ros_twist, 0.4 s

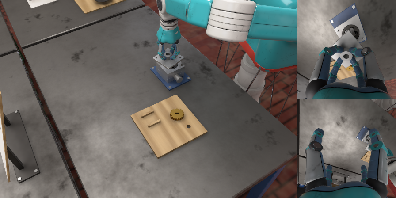R 487 -155 334, 0 0 -100, 0 100 0, 126, tips 0 -73 123, 72 0 123, 0 72 123, -72 0 123. L 419 35 140, 1 0 -100, -82 -57 -1, 24, tips 0 18 123, 19 0 123, 0 -19 124, -19 0 123. Camera 626 788 800, -10 -64 -76, -98 21 -4

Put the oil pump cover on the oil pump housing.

right_twist: {linear: {x: 0.000, y: 0.000, z: 0.000}, angular: {x: 0.00, y: 0.00, z: 0.00}}
right_gripper: {position: 0.126}
right_thumb: {thumb_x: 0.000, thumb_y: 0.000, thumb_z: 0.000}
right_index: {index_x: 0.000, index_y: 0.000, index_z: 0.000}
right_middle: {middle_x: 0.000, middle_y: 0.000, middle_z: 0.000}
right_ring: {ring_x: 0.000, ring_y: 0.000, ring_z: 0.000}
left_twist: {linear: {x: -0.042, y: -0.071, z: -0.018}, angular: {x: 0.01, y: 0.00, z: -0.56}}
left_gripper: {position: 0.009}
left_thumb: {thumb_x: 0.000, thumb_y: 0.000, thumb_z: 0.000}
left_index: {index_x: 0.000, index_y: 0.000, index_z: 0.000}
left_middle: {middle_x: 0.000, middle_y: 0.000, middle_z: 0.000}
left_ring: {ring_x: 0.000, ring_y: 0.000, ring_z: 0.000}
